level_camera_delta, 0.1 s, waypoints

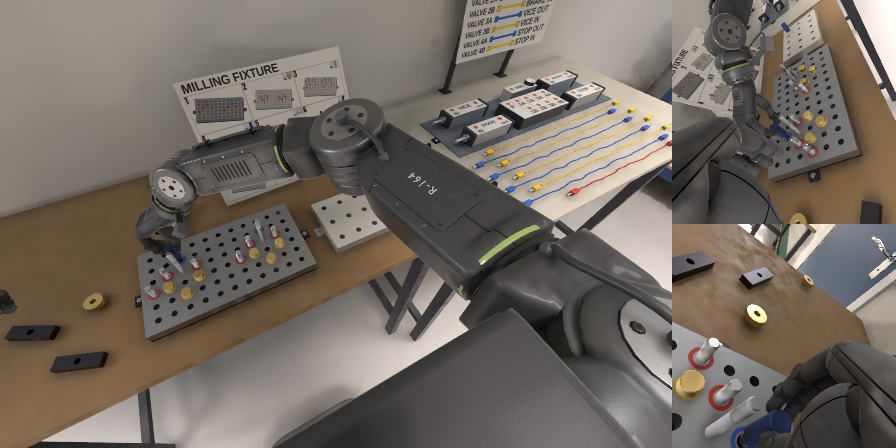R -344 502 326, 0 100 0, -99 0 -13, 13, tips 13 27 104, 20 51 105, 5 52 105, -8 36 47, -18 35 43. L -468 370 108, 0 100 0, -62 0 -78, 81, tips 13 10 103, 18 -89 104, 3 -90 105, -11 -90 102, -24 -88 86. Base. Camera 579, 0 79 61, 100 0 0

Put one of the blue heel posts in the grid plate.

R500506500499500500487t501516495i499493498m500491496r500499501l500500500 L500500500500499500500 B500499500
